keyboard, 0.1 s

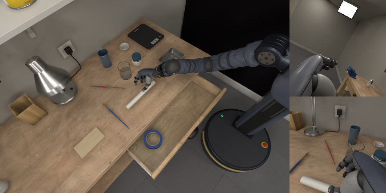R -77 781 486, -42 84 -36, -73 -7 68, 23, tips 15 20 124, 15 74 126, 6 43 74, -10 40 66, -22 39 59. L 370 556 -90, -93 24 29, 35 29 89, 96, tips 15 12 123, 21 -106 124, 4 -106 125, -13 -107 122, -28 -104 102. Camera 1029, -6 88 47, 100 7 0

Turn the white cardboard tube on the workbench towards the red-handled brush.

R> f10 s1 x1 thumb 0 -2 1 index 0 1 1
